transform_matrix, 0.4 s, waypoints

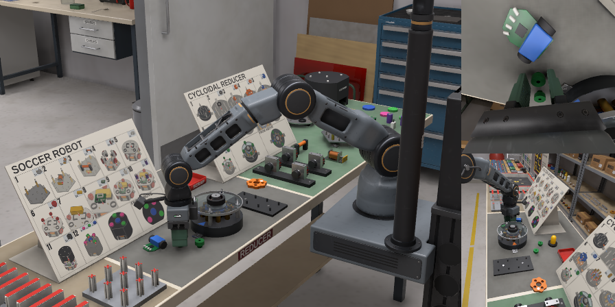R 444 405 26, 0 0 -100, 57 -83 0, 33. Base. Camera -544 1677 899, 51 -78 -37, -84 -54 -2
matrix: 0.825 0.565 -0.002 0.444 0.565 -0.825 -0.003 0.405 -0.003 0.001 -1.000 0.026; gripper: 0.033
base: 0.000 0.000 0.000

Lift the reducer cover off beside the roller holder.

matrix: 0.823 0.567 -0.003 0.438 0.567 -0.823 -0.003 0.378 -0.004 0.001 -1.000 0.086; gripper: 0.060
